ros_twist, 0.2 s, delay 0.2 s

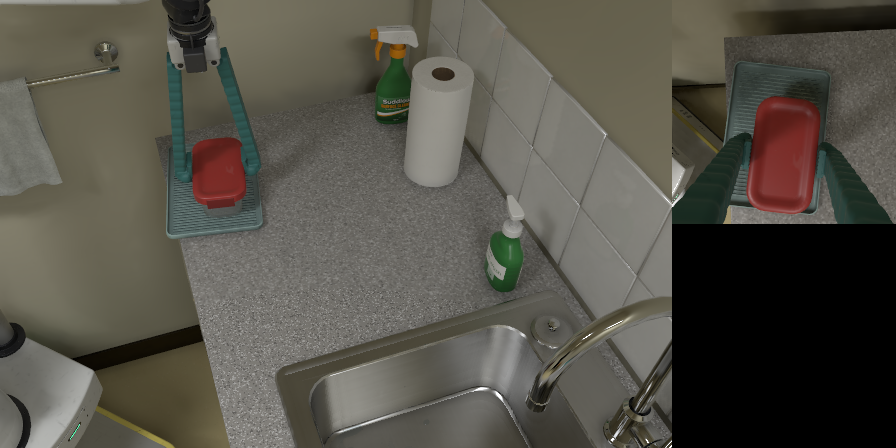R 345 533 79, -5 8 -100, 82 57 0, 96. Camera 980 -234 955, -31 61 -73, 90 45 0

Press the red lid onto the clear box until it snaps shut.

twist: {linear: {x: 0.000, y: 0.000, z: 0.020}, angular: {x: 0.00, y: 0.00, z: 0.00}}
gripper: {position: 0.108}
